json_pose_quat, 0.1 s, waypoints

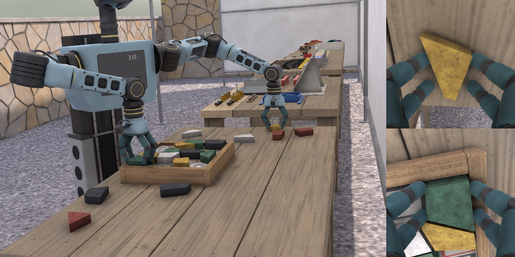R 333 -117 70, 0 0 -100, -93 -36 0, 44, tips 19 -34 131, 19 27 131, -19 34 131, -19 -35 131. L 260 640 25, -1 0 -100, -83 -56 1, 41, tips 19 28 131, 19 -29 131, -19 -28 132, -19 27 131. Base. Camera 1558 -927 464, -74 63 -21, 66 75 -7
{"right": {"position": [0.333, -0.117, 0.070], "rotation": [0.001, 0.825, -0.565, 0.000], "gripper": 0.044, "thumb": [0.019, -0.034, 0.131], "index": [0.019, 0.027, 0.131], "middle": [-0.019, 0.034, 0.131], "ring": [-0.019, -0.035, 0.131]}, "left": {"position": [0.260, 0.640, 0.025], "rotation": [0.003, 0.885, -0.466, -0.003], "gripper": 0.041, "thumb": [0.019, 0.028, 0.131], "index": [0.019, -0.029, 0.131], "middle": [-0.019, -0.028, 0.132], "ring": [-0.019, 0.027, 0.131]}, "base": [0.000, 0.000, 0.000]}

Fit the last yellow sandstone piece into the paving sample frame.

{"right": {"position": [0.333, -0.116, 0.071], "gripper": 0.029, "thumb": [0.019, -0.032, 0.131], "index": [0.019, 0.023, 0.130], "middle": [-0.019, 0.030, 0.131], "ring": [-0.019, -0.031, 0.131]}, "left": {"position": [0.261, 0.640, 0.025], "rotation": [0.002, 0.884, -0.468, 0.000], "index": [0.019, -0.029, 0.130], "middle": [-0.019, -0.020, 0.132], "ring": [-0.019, 0.020, 0.131]}}
